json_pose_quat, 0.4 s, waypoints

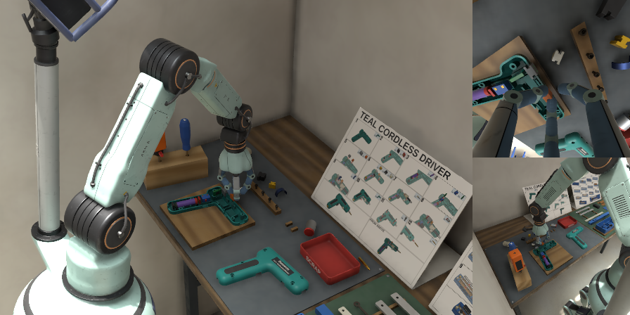R 409 149 47, -2 -6 -100, 52 -85 4, 17, tips 0 -14 146, 18 10 147, -12 8 147. Base. Camera -339 -1124 1263, 41 69 -59, 86 -51 0
{"arm": {"position": [0.409, 0.149, 0.047], "rotation": [0.027, 0.963, 0.269, -0.015], "gripper": 0.017, "thumb": [0.000, -0.014, 0.146], "index": [0.018, 0.010, 0.147], "middle": [-0.012, 0.008, 0.147]}, "base": [0.000, 0.000, 0.000]}

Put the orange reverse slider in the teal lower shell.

{"arm": {"position": [0.408, 0.148, 0.043], "rotation": [0.026, 0.967, 0.253, -0.016], "gripper": 0.002, "thumb": [0.000, -0.007, 0.143], "middle": [-0.006, -0.002, 0.142]}}
